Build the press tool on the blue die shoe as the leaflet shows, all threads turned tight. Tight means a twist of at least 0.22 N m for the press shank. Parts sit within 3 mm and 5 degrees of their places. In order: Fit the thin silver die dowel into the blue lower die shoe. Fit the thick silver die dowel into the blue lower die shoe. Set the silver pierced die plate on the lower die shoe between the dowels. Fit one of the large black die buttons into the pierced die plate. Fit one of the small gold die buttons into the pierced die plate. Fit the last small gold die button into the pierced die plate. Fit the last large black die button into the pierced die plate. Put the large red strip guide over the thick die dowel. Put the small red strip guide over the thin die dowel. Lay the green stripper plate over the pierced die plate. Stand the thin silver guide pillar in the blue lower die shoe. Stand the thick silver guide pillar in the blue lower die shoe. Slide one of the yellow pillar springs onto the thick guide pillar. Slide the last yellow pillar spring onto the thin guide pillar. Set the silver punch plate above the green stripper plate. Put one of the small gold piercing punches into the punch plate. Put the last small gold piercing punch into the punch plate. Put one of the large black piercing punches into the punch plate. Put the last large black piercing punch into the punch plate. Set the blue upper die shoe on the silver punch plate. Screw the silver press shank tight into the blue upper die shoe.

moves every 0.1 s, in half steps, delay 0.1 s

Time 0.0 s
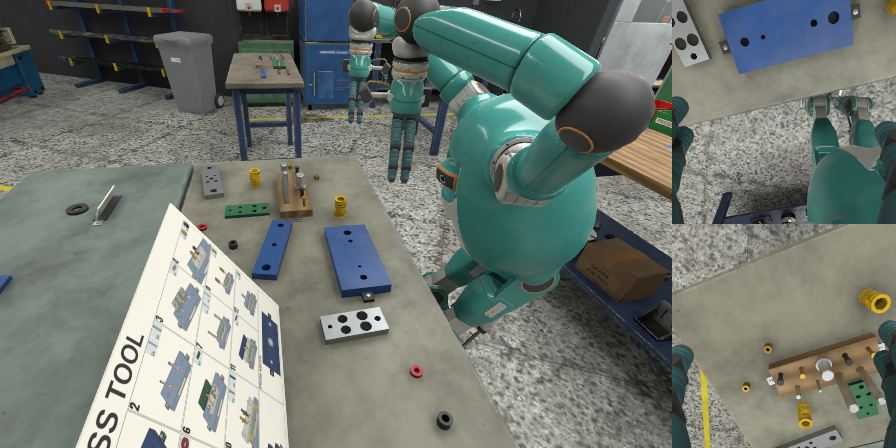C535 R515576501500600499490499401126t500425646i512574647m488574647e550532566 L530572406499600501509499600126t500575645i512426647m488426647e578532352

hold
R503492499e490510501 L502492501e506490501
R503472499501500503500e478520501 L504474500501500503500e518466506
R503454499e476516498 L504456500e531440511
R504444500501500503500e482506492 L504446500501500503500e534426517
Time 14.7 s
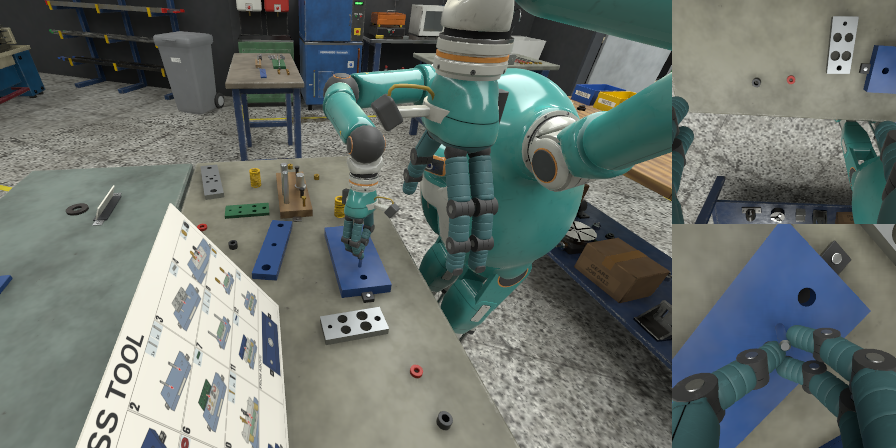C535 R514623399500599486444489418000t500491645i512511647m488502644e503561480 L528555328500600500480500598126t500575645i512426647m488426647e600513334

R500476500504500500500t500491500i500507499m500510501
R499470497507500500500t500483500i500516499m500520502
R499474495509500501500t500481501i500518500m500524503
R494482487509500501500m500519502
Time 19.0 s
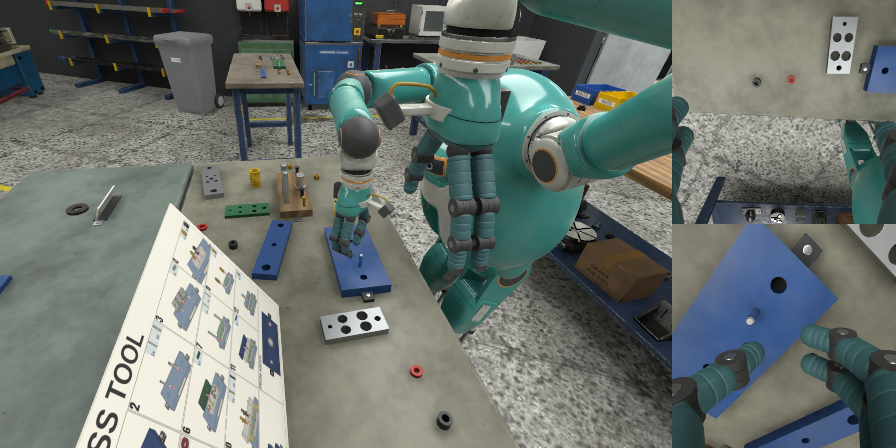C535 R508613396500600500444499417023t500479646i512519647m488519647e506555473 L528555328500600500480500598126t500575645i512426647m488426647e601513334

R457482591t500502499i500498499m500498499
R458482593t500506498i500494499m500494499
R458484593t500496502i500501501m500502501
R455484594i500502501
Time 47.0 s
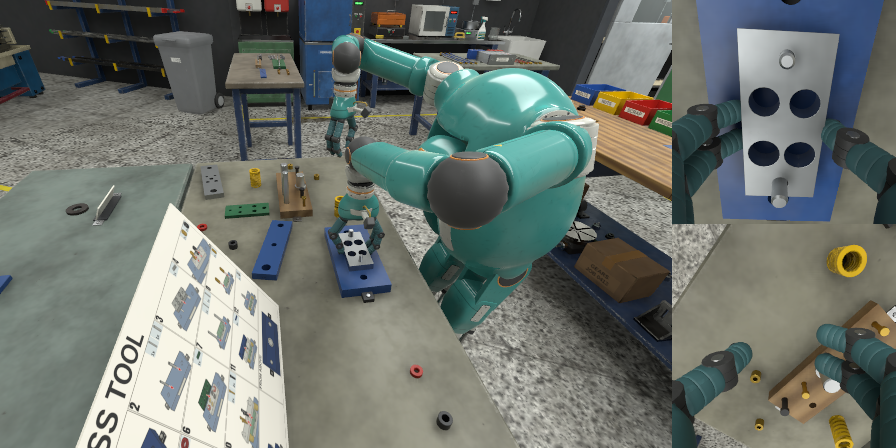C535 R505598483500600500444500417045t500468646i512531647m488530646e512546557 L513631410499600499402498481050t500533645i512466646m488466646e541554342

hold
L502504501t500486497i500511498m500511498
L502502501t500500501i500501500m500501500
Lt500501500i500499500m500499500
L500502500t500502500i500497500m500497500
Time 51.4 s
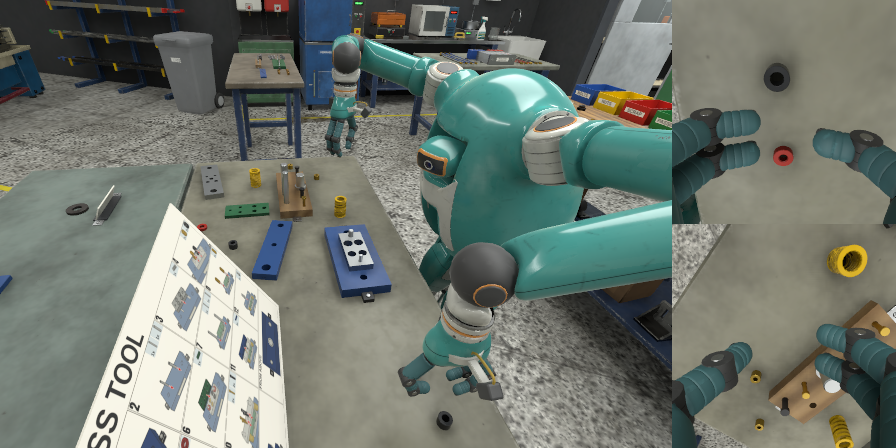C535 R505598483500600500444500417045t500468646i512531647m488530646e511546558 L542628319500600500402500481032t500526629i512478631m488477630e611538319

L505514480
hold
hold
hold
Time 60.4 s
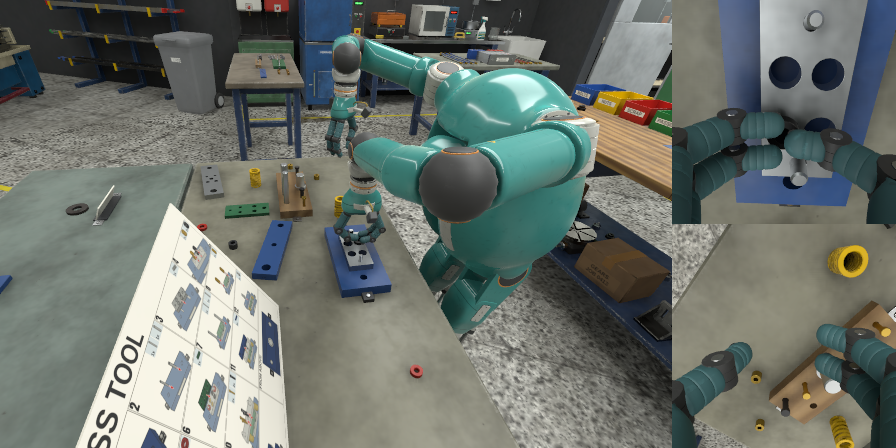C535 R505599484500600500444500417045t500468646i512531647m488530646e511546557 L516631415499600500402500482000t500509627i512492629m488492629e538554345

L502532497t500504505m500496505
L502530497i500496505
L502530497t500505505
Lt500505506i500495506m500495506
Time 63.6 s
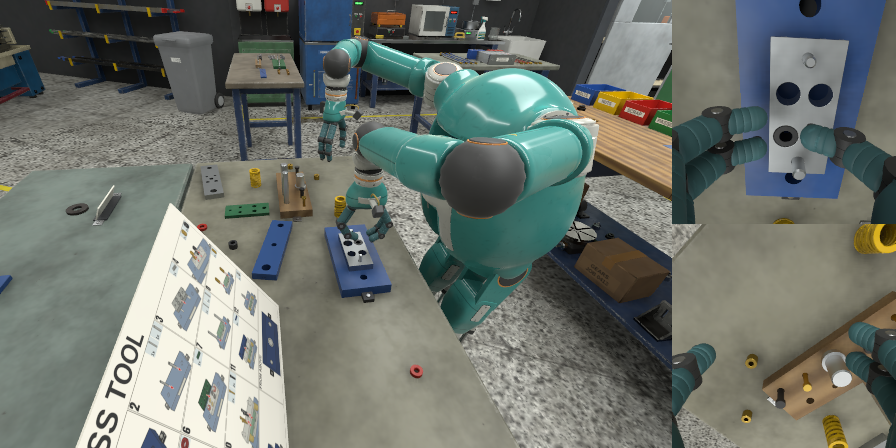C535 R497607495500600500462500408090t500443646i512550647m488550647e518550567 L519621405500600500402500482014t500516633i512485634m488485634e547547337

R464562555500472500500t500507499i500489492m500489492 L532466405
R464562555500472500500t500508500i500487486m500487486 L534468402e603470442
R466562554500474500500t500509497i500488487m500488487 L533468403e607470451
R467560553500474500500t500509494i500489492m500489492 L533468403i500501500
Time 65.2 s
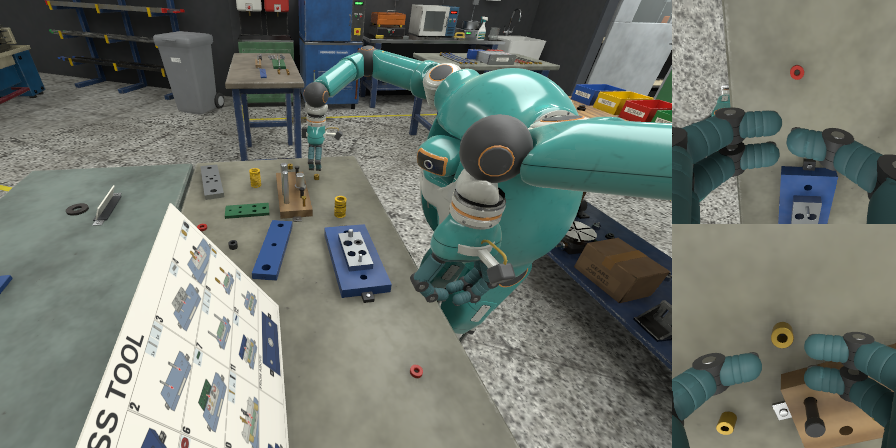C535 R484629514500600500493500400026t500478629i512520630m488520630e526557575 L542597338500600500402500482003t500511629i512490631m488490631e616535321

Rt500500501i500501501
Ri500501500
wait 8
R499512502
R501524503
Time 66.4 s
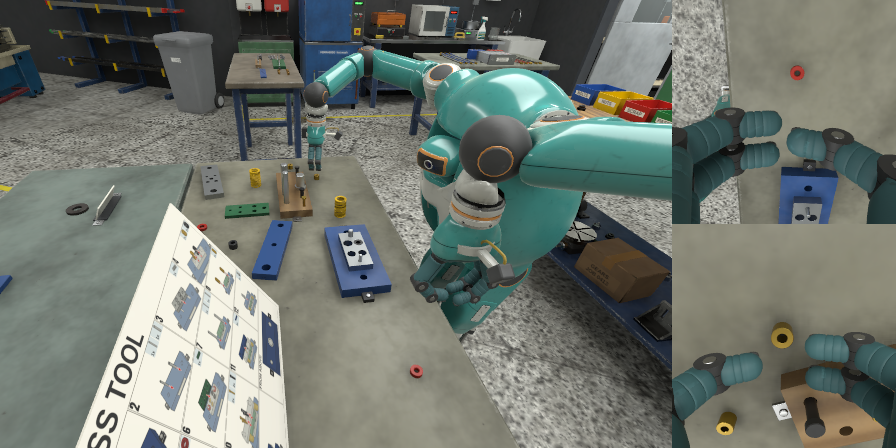C535 R484629514500600500493500400027t500478630i512521630m488521630e526557575 L542598338500600500402500482003t500511629i512490631m488490631e616535321

R501536503
R499544502t500505500i500496500m500496500
R500538500i500495500m500495500
R500526500t500505500
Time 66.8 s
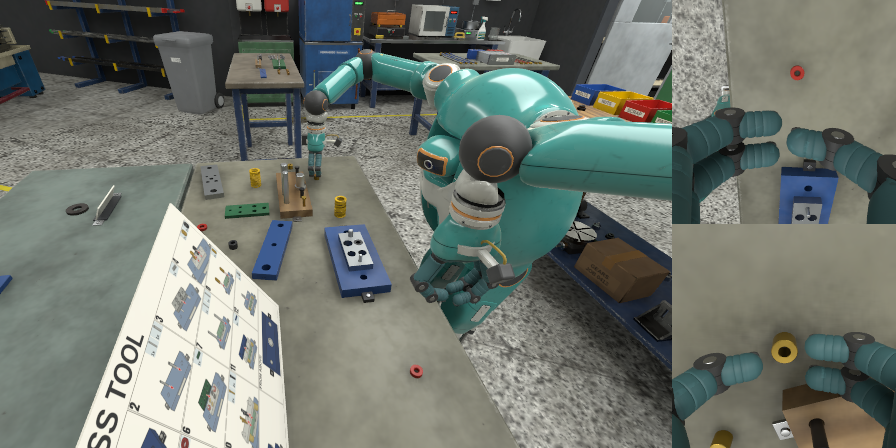C535 R484637515501600500493500400023t500480630i512519630m488520630e525561574 L542598338500600500402500482003t500511629i512490631m488490631e616535321

Rt500503500i500495500m500495500
R500504500t500503500i500495500m500495500
Ri500495500m500495500
Rt500503500i500495500m500495500
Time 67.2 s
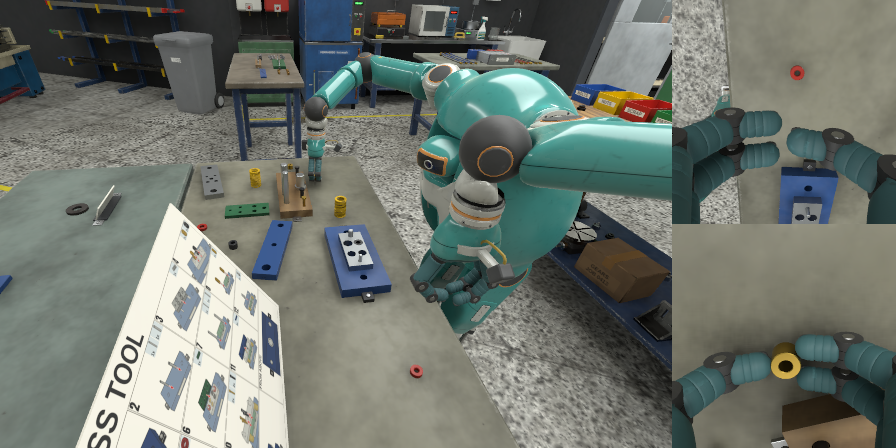C535 R484640515501600500493500400013t500484630i512514631m488514630e525562574 L542598338500600500402500482003t500511629i512490631m488490631e616535321

Rt500499500i500499500m500495500
Rt500500499m500500499
Rt500503498i500498499m500499499
Rt500504497
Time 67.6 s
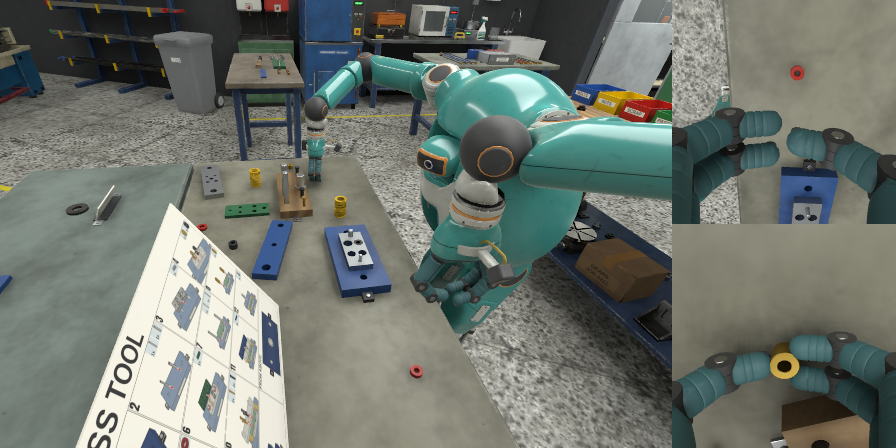C535 R484640515501600500493500400011t500484630i512512631m488512631e525562574 L542598338500600500402500482003t500511629i512490631m488490631e616535321

R501498498t500503498
R501482494500502500500t500504499i500497499m500497499
R504468481499506502500
R510464455501516503500i500496498e479488481
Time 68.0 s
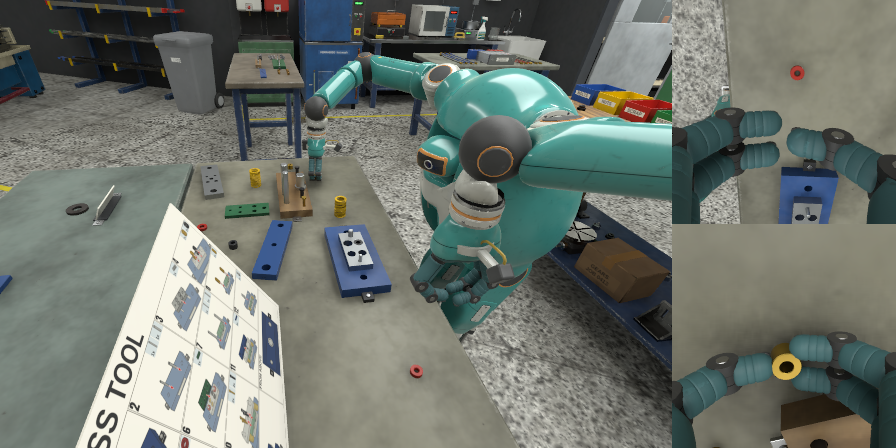C535 R485637514500600500492500400009t500486629i512512631m488512631e524561574 L542598338500600500402500482003t500511629i512490631m488490631e616535321

R516466428500524500500m500496498
R518468409501530498500
R522472402501534498500
R524474398500534500500
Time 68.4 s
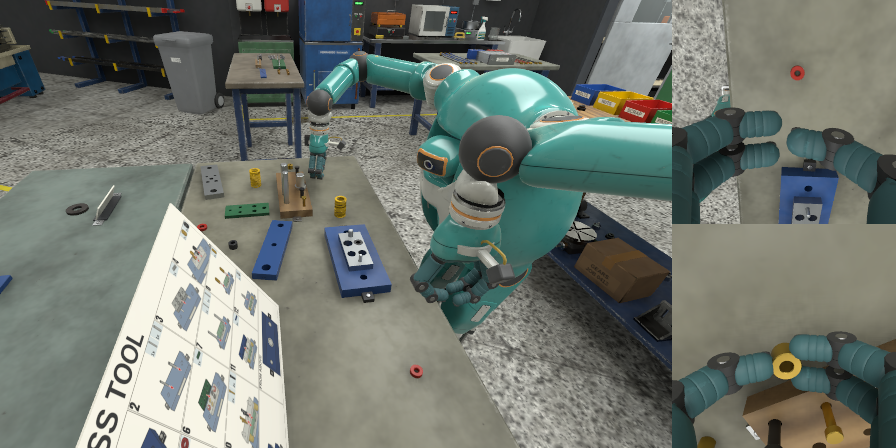C535 R488631500500600500476500403009t500486629i512512631m488512631e518561568 L542598338500600500402500482003t500511629i512490631m488490631e616535321

R524472398499534502500
R522472397500536500500
R521474399498536499500i500495497e453500413
R522476397498534499500t500504498e458496409
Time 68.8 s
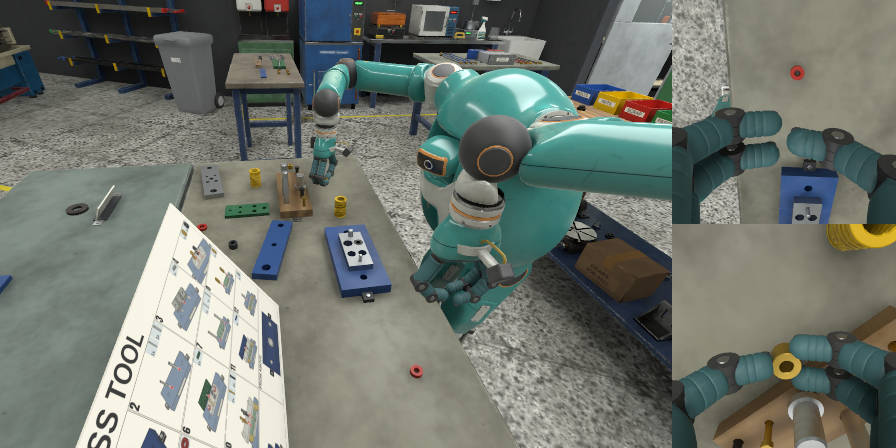C535 R494624475500600500449500414009t500486629i512512631m488512631e504564546 L542598338500600500402500482003t500511629i512490631m488490631e616535321

R524478398500534500500
R524486398500536500500m500495497
R523490396499536502500
R523494396499536502500
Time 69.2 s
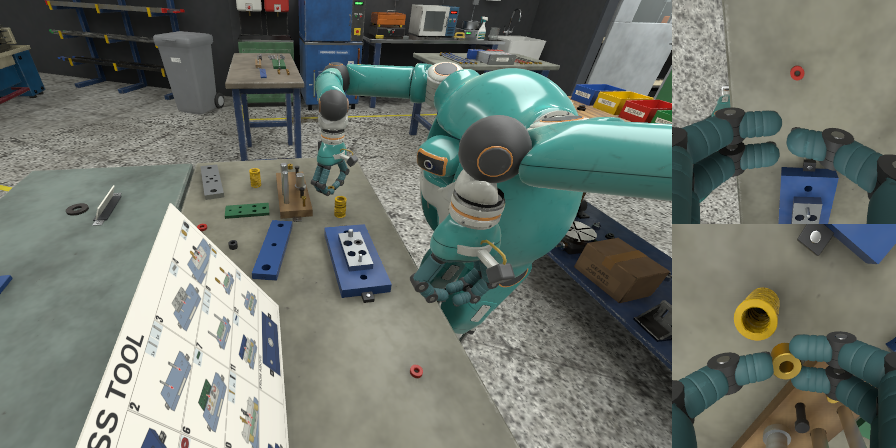C535 R499620453500600500429500430009t500486629i512512631m488512631e497564524 L542598338500600500402500482003t500511629i512490631m488490631e616535321

R523494396500536500500
R523494396498536499500
R524496398497534501500
R522502406499532502500e513494406
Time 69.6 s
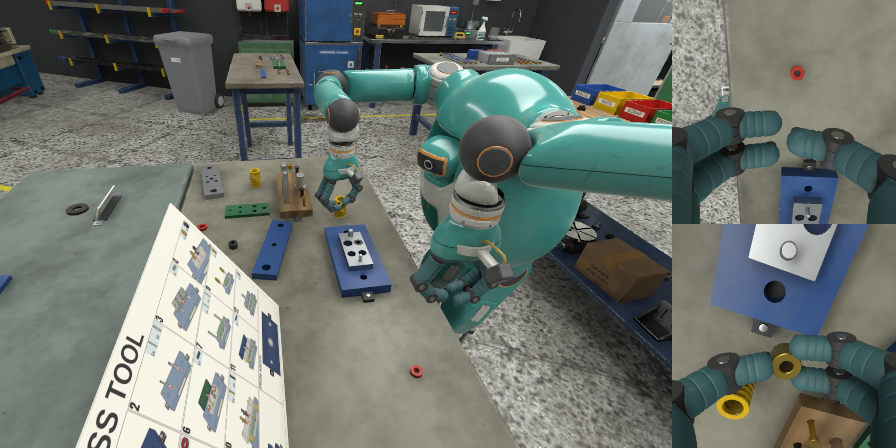C535 R505619430500600500412500452009t500486629i512511631m488512631e497565501 L542598338500600500402500482003t500511629i512490631m488490631e616535321

R519510414499530502500e516496412
R519524414499528502500
R519538419498526499500
R514536439498520499500
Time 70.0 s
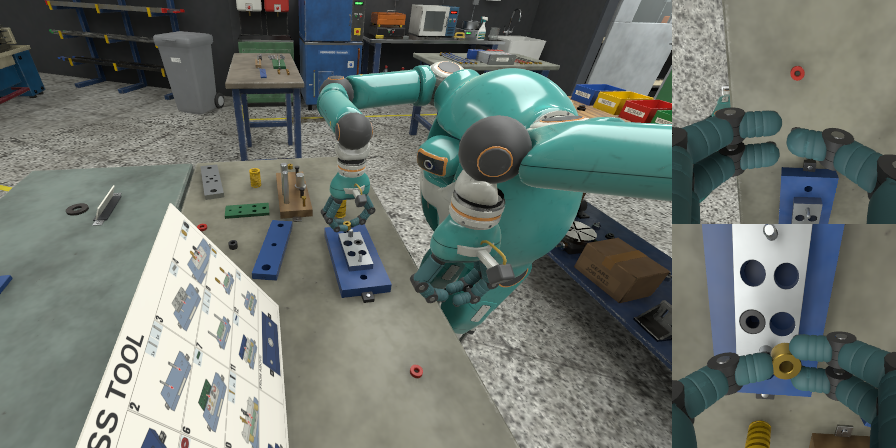C535 R509622411500600500404500472009t500486629i512511631m488512631e502566482 L542598338501600500402500482003t500511629i512490631m488490631e616535321

R508532463499512502500
R503518483499506502500
hold
hold
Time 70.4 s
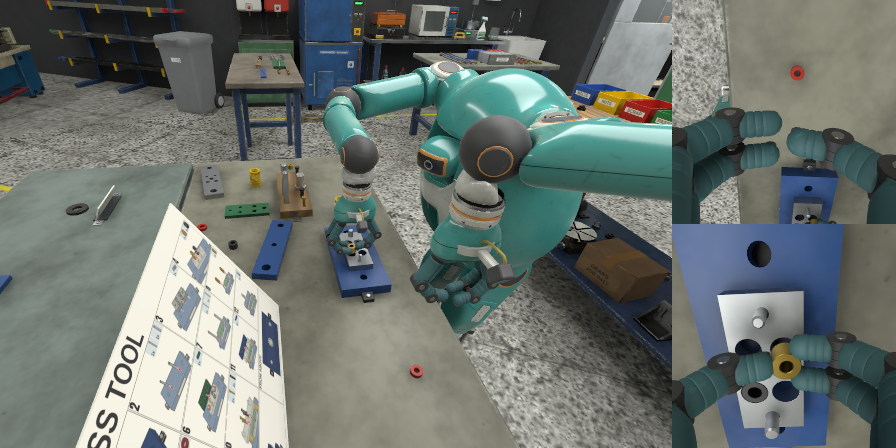C535 R511628403500600500402500481009t500486629i512511631m488512631e504568477 L542598338500600500402500482003t500511629i512490631m488490631e616535321

hold
hold
R502502501499500502500
R502504501495500504500
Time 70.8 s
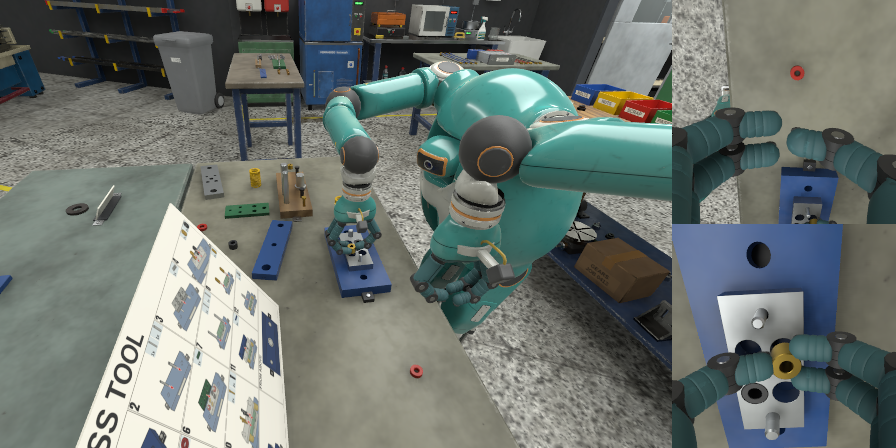C535 R511628403499600500402499481009t500486629i512511631m488512631e504569478 L542598338500600500402500482003t500511629i512490631m488490631e616535321

R501504503493500508500
R501504503493500508500
R501504503494500506500
R501506503
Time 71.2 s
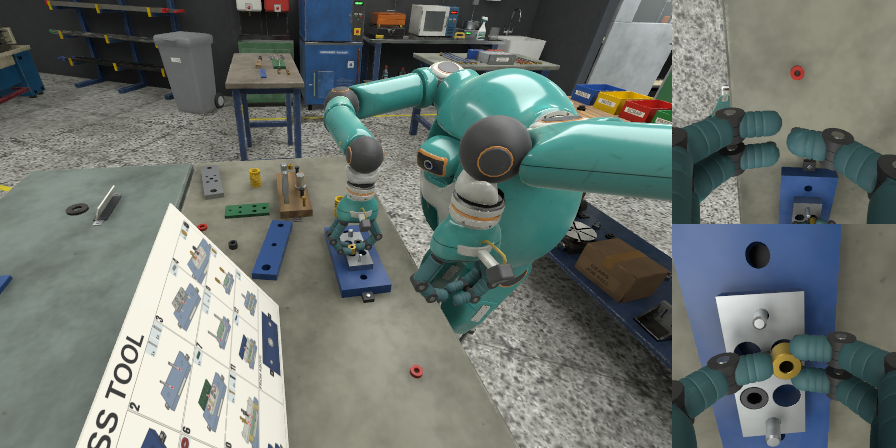C535 R511629404494600495402493481009t500486629i512511631m488512631e503569481 L542598338500600500402500482003t500511629i512490631m488490631e616535321

R500506500
R501506498
R501506498
R500506500
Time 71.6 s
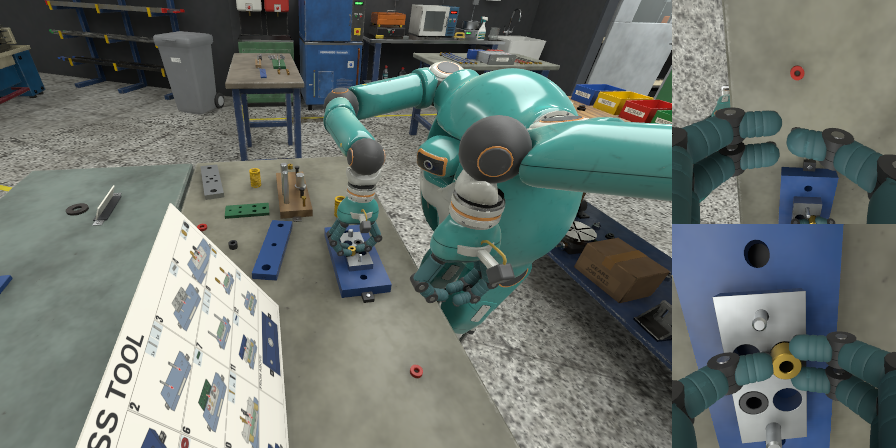C535 R511630404494600495402493481009t500486629i512511631m488512630e503570481 L542598338500600500402500482003t500511629i512490631m488490631e616535321

R500506500
R500506500
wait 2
Rt500502500i500497499m500497499
R500500500t500500501i500499500m500499500
R500492500t500498500i500502500m500502500
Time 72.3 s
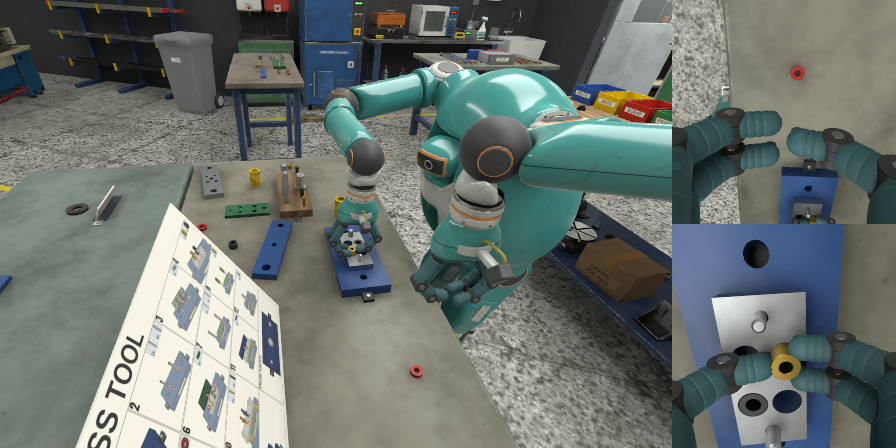C535 R511630404494600495402493481009t500485629i512511630m488511630e503570481 L542598338500600500402500482003t500511629i512490631m488490631e616535321

R500486500t500497500i500503500m500503500
R500482500
R500482500t500502500i500497500m500496500
R500490500503500499500t500510496i500493497m500494497
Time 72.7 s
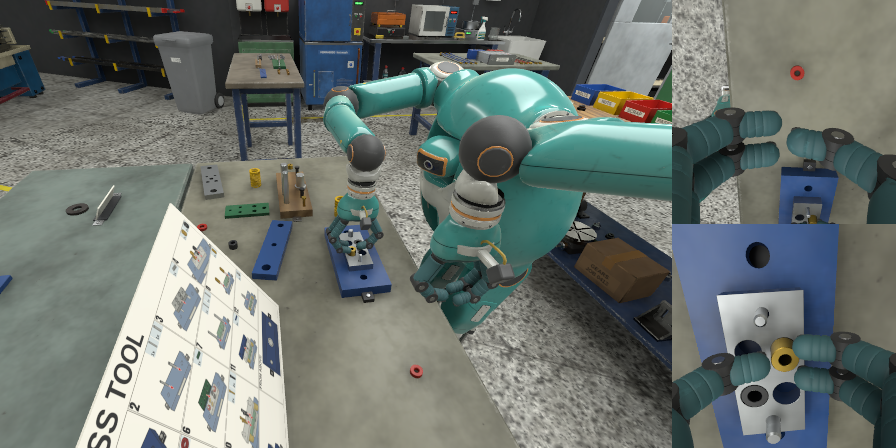C535 R511627404494600495402493481014t500483629i512513631m488513630e503568481 L542598338500600500402500482003t500511629i512490631m488490631e616535321

R497498501505500496500t500505500i500497500m500497500
R498502499504500493500t500505498i500497499m500497499
R498502499504500493500t500509495i500492496m500492496
R500502500505500496500t500501500i500499500m500499500
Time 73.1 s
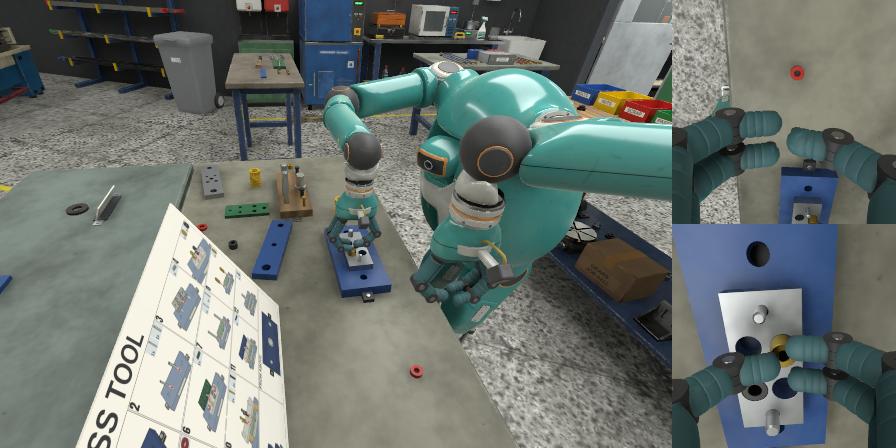C535 R511627404498600498402497481000t500491627i512507629m488508629e504568479 L542598338500600500402500482003t500511629i512490631m488490631e616535321

R499502502505500496500t500504498i500496498m500496498
R499506502t500495504i500504503m500504503
R500510500
R500512500t500496503
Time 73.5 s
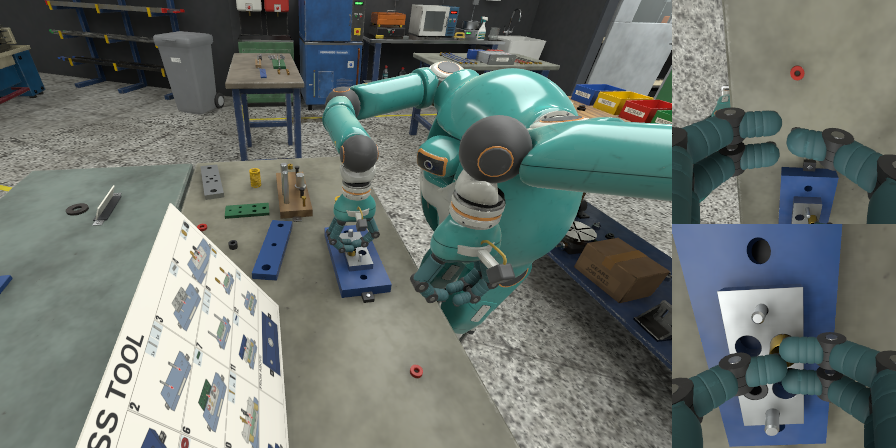C535 R511628404500600500402500480000t500491628i512507629m488507629e504569478 L542598338500600500402500482003t500511629i512490631m488490631e616535321

R499514502i500503502
R501518503t500498503i500503502m500502502
R500520504i500504503m500503502
R500524504t500497503
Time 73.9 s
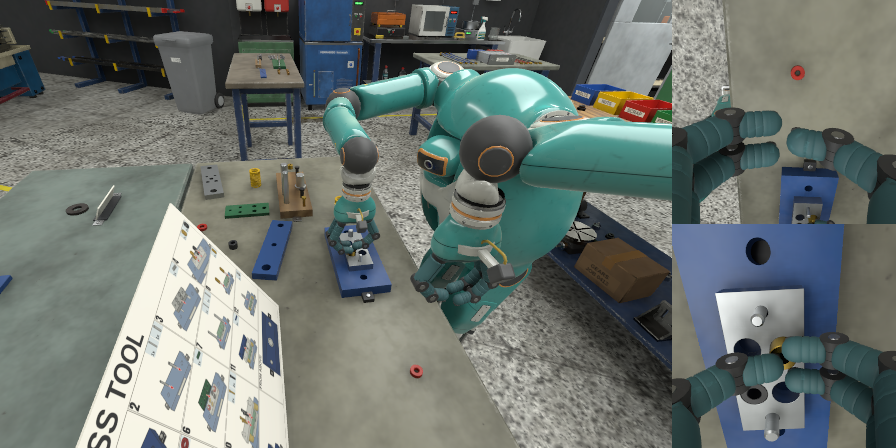C535 R511629404500600499402499480000t500491628i512507629m488508629e504570479 L542598338500600500402500482003t500511629i512490631m488490631e616535321

R500528504t500496504i500505504m500503503
R501530503m500503503
R501530503i500505504
R500530504t500495505i500506505m500504504e501508498
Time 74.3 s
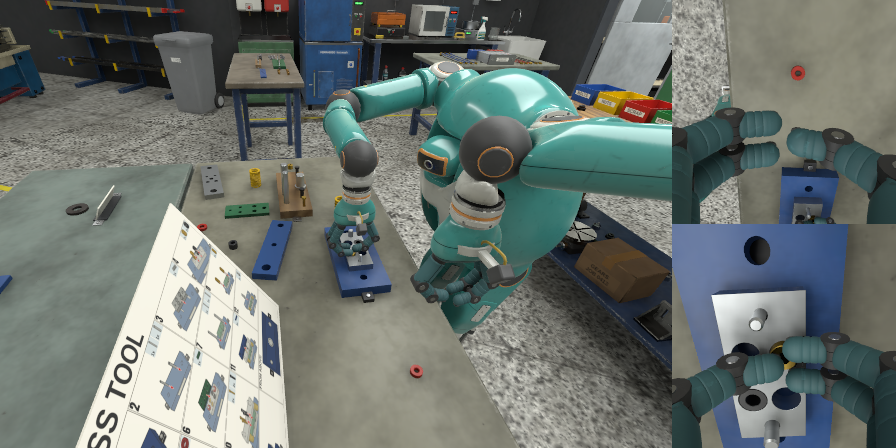C535 R511631404500600499402499480000t500491627i512508629m488508629e504571479 L542598338501600500402500482003t500511629i512490631m488490631e615535321

R500530504
R500530504t500494506i500507506
R500536504m500505505
Ri500508506
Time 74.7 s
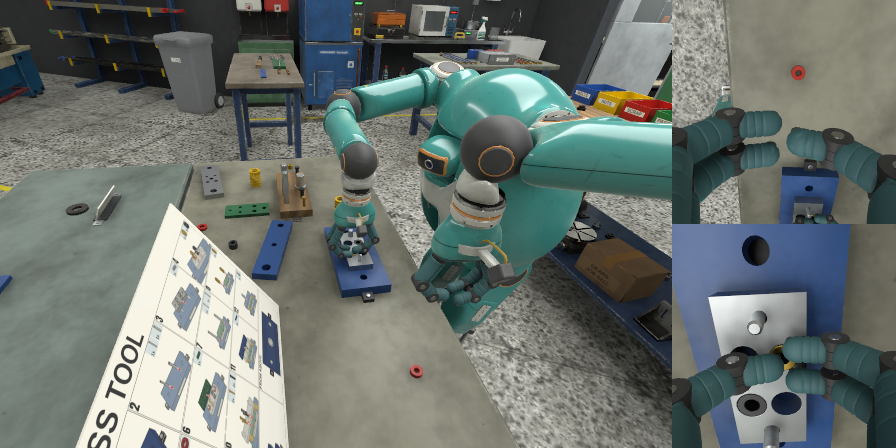C535 R511631404499600499402499480000t500491627i512508628m488508628e504570479 L543598338500600500402500482003t500511629i512490631m488490631e615535321

Rt500493507i500508507m500505506
Ri500509507m500506506
Rt500492507
R500532504t500492508i500510508m500506507
R499516502t500491508m500507507
R500496500t500485508i500516508m500513508
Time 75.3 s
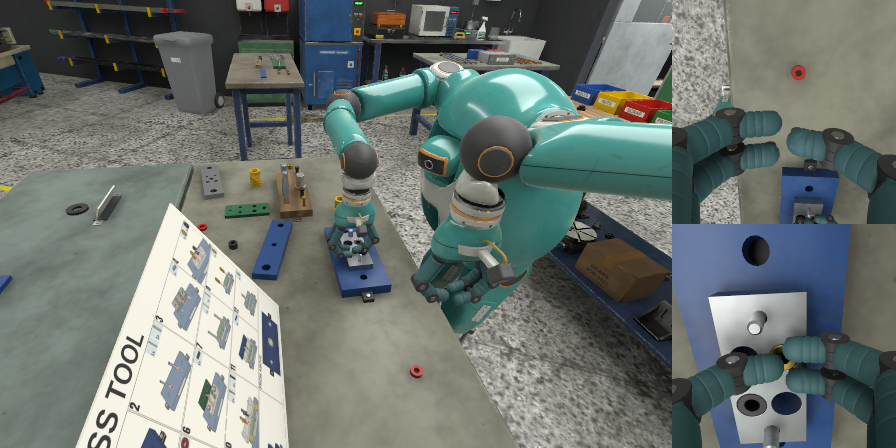C535 R511631404499600499402499480001t500490629i512508630m488508630e504570479 L543598338501600500402501482003t500511629i512490631m488490631e615535321

R495478504t500477505i500524505m500522505
R492464514500502500500t500478503i500521502m500520502 L498498499
R485458538t500492498i500506497m500507497
R476462565500502500500t500505496i500495496m500496496
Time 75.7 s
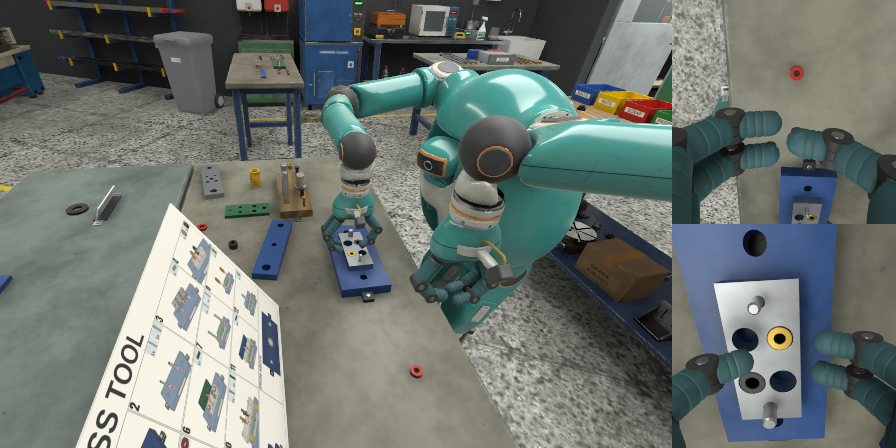C535 R509624408499600500402499481044t500468634i512530635m488528634e502567482 L542597338500600500402500482003t500511629i512490631m488490631e616535321

R467472585501504498500t500509496i500492496m500493496
R464478595501504498500t500507497i500494498e477484593
R464482599501504498500
R463482601501504498500
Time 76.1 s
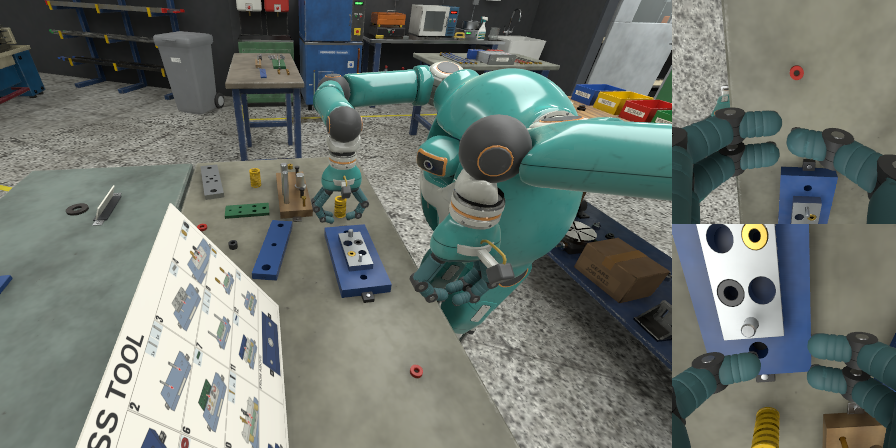C535 R501618427500600499401500484028t500477630i512522631m488522631e497564502 L542597338500600500402500482003t500511629i512490631m488490631e616535321

R461484600501504498500m500499500
R462484598502504501500
R462484598502504501500
R462484598501504498500
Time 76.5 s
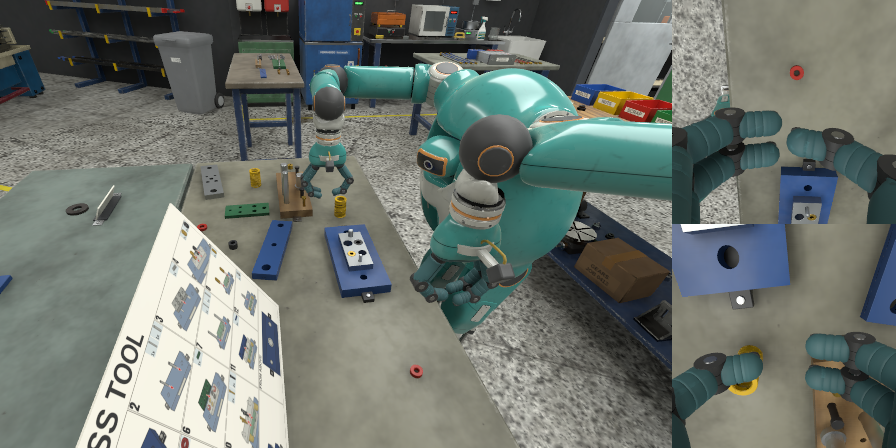C535 R493614449499600500401499487027t500478629i512521631m488521631e497562524 L542597338500600500402500482003t500511629i512490631m488490631e616535321

R463484601501504498500
R461482600e526480587
R461484600503504499500e531478582
R462486598501504498500e534482577
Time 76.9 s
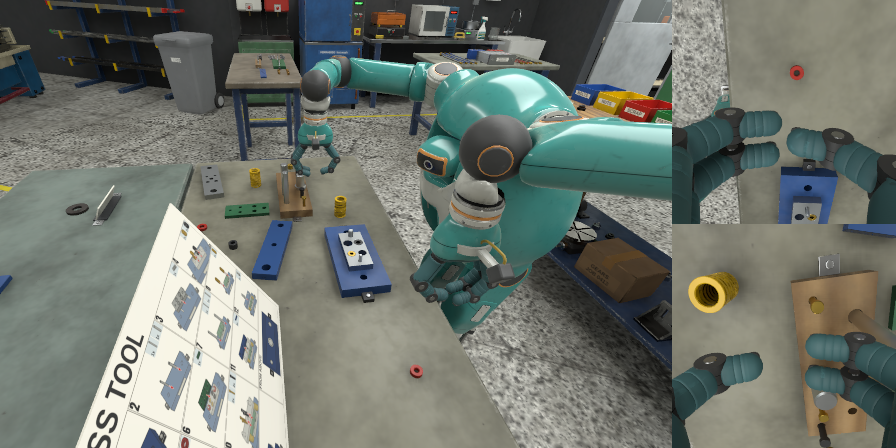C535 R484610471500600500401500490027t500478629i512521631m488521631e502558543 L542597338500600500402500482003t500511629i512490631m488490631e616535321

R462498598500504500500
R462510598500504500500
R462522598502504501500
R463532596502504501500
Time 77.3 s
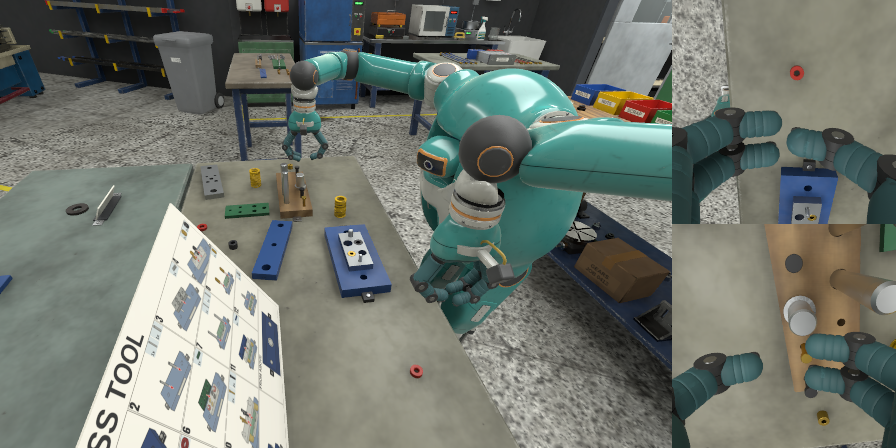C535 R476612493500600500400500493027t500478629i512521631m488521631e511557559 L542597338500600500402500482003t500511629i512490631m488490631e616535321

R464538595500504500500
R464536595501504498500
R464536595
R464536595500504500500
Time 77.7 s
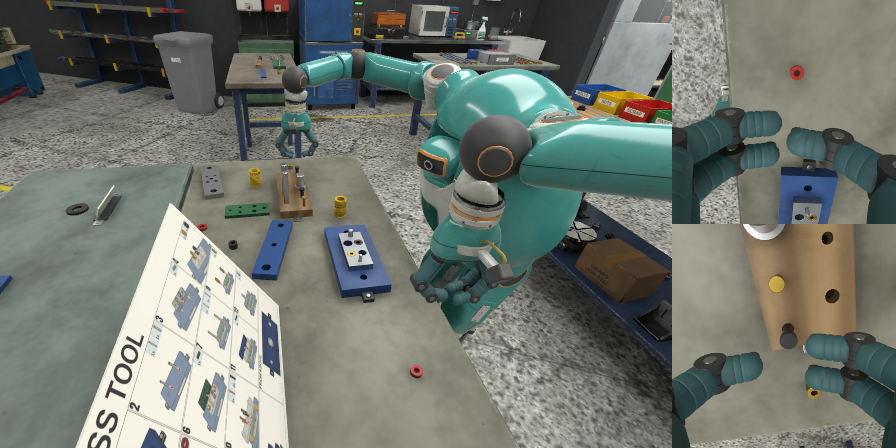C535 R467620514500600500400500495027t500478629i512521631m488521631e518559568 L542597338500600500402500482003t500511629i512490631m488490631e616535321

R466536591e525500524
R467536585502504501500e518500517
R476534562
R487532539
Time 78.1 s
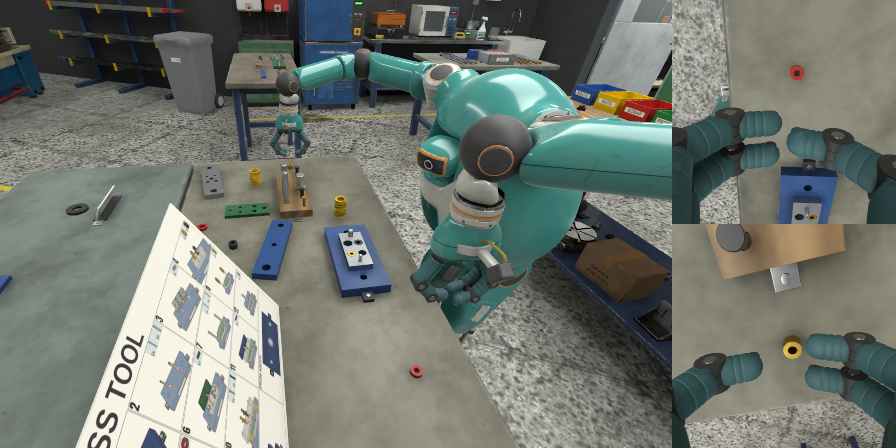C535 R461628531501600500400501498027t500478629i512521631m488521631e522560572 L542598338501600500402501482003t500511629i512490631m488490631e615535321

R493514517
hold
hold
hold
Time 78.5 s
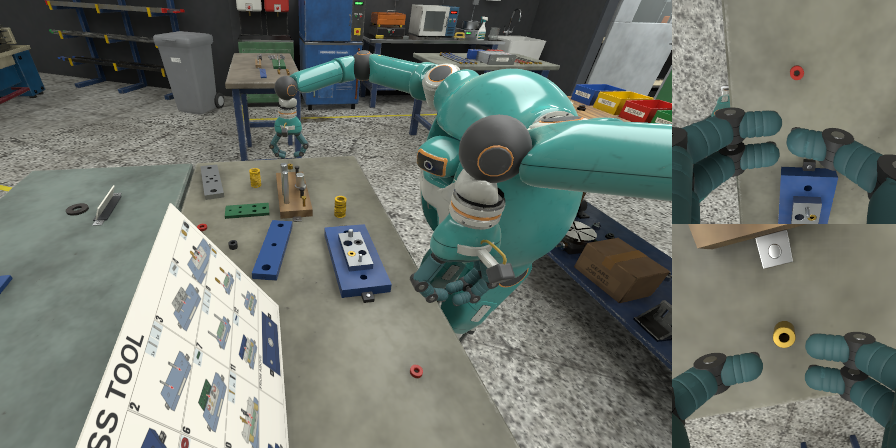C535 R460629533500600500400500498027t500478629i512521631m488521631e522560572 L542597338500600500402500482003t500511629i512490631m488490631e616535321

hold
R500512500
R500524500
R500538500
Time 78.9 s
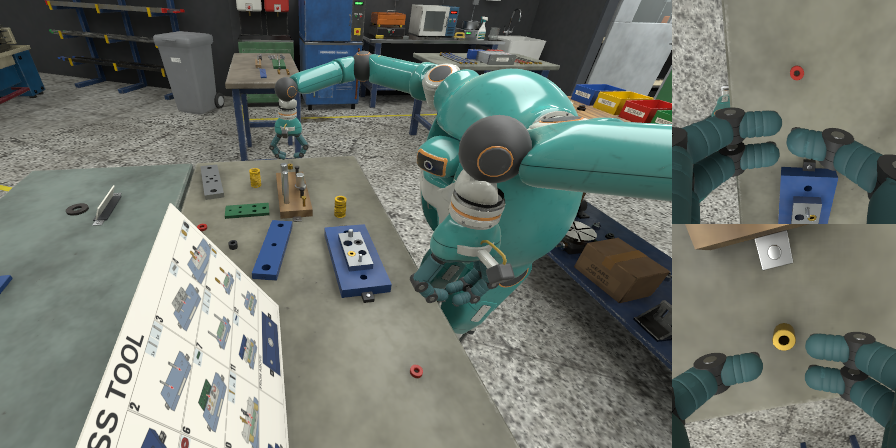C535 R460632533500600500400500498027t500478629i512521631m488521631e522561572 L542598338500600500402500482003t500511629i512490631m488490631e616535321

R500544500t500503500i500495500m500496500
R502538501t500504500m500495500
R502526501t500504500i500495500m500495500
R500512500t500503500i500494500m500495500
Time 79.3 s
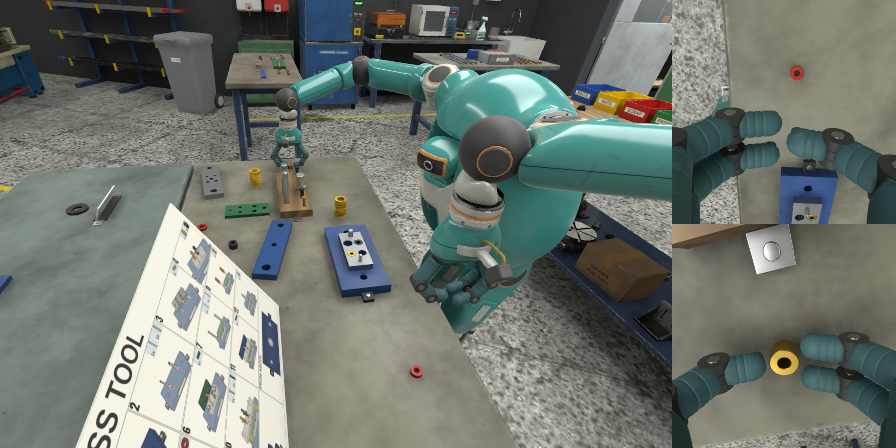C535 R460639533500600500400500498019t500481629i512517631m488517631e522565572 L542598338500600500402500482003t500511629i512490631m488490631e616535321

Rt500503500i500495500m500495500
Rt500503500i500494500m500495500
R500500500t500504500i500494500m500495500
Rt500500499i500499499m500500499
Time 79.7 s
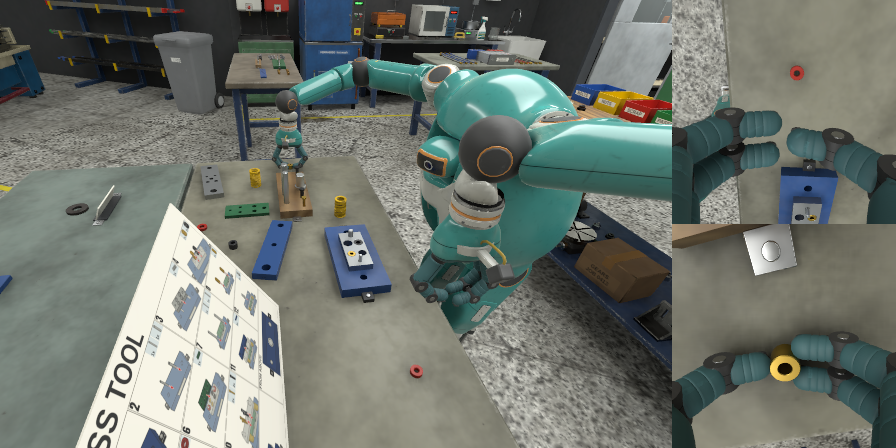C535 R460640533500600500400500498012t500483630i512512632m488512631e522565571 L542598338500600500402500482003t500511629i512490631m488490631e616535321

Rt500501498i500499498m500499498
Rt500504497i500498497m500497498
Rt500505497i500496498m500496498
R500496500t500504498
